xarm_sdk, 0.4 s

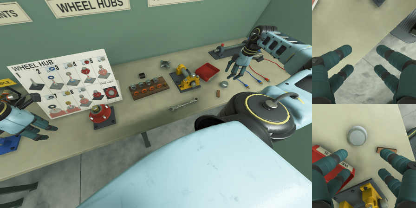R 257 -707 122, 0 2 -100, -71 71 1, 48, tips 18 -33 131, 19 32 131, -19 32 131, -19 -32 131. L 453 235 185, 1 -1 -100, -89 -46 -1, 36, tips 19 26 131, 19 -26 131, -19 -26 131, -19 26 131. Base. Head -35 58. Camera 109 -40 570, 43 -30 -85, -57 -82 0
right.set_servo_cartesian([256.8, -707.0, 121.7, 179.2, 0.9, -135.0])
right.set_gripper_position(368)
right.move_thumb(18.3, -32.6, 131.2)
right.move_index(18.6, 32.0, 131.3)
right.move_middle(-18.6, 32.0, 130.9)
right.move_ring(-18.6, -31.8, 131.1)
left.set_servo_cartesian([452.5, 235.5, 185.2, -179.7, -0.7, -62.5])
left.set_gripper_position(276)
left.move_thumb(18.7, 26.3, 131.2)
left.move_index(18.6, -26.2, 130.8)
left.move_middle(-18.6, -25.6, 130.9)
left.move_ring(-18.6, 25.8, 130.9)
base.move(0.0, 0.0, 0.0)
head.move(-34.5, 58.0)

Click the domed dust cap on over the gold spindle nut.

right.set_servo_cartesian([249.6, -728.4, 61.5, 180.0, 0.1, -135.0])
right.move_index(18.6, 32.7, 131.2)
right.move_middle(-18.6, 31.8, 130.6)
right.move_ring(-18.6, -31.6, 130.8)
left.set_servo_cartesian([437.1, 301.2, 187.8, -180.1, 0.1, -60.1])
left.set_gripper_position(277)
left.move_thumb(18.7, 26.4, 131.1)
left.move_index(18.6, -26.5, 130.8)
left.move_middle(-18.6, -25.4, 130.8)
left.move_ring(-18.6, 25.2, 130.7)
base.move(0.0, -0.2, 0.0)
